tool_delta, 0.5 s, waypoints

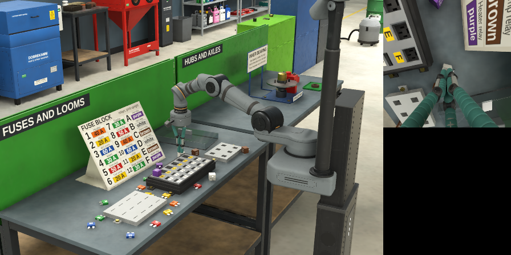R -54 1017 2431, 0 100 0, -100 0 0, 2. Base. Camera 1875, 0 35 94, 100 0 0

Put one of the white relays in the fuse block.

R494492492494490500543 B500500500
